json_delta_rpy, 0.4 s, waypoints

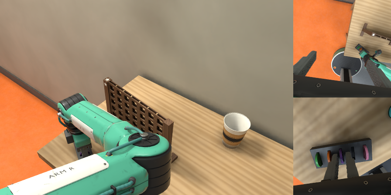R 542 -7 35, 0 0 -100, -48 -88 -1, 16. L 689 209 515, 0 0 -100, 0 -100 0, 110. Camera 213 -533 804, 59 46 -67, 62 -79 0

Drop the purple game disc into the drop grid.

{"right": {"position": {"x": 0.1, "y": 0.0, "z": 0.2}, "rotation": {"roll": -0.1, "pitch": 0.0, "yaw": -0.2}, "grip": 0.00}, "left": {"position": {"x": 0.1, "y": 0.1, "z": -0.1}, "rotation": {"roll": 0.0, "pitch": -0.1, "yaw": 0.0}}}
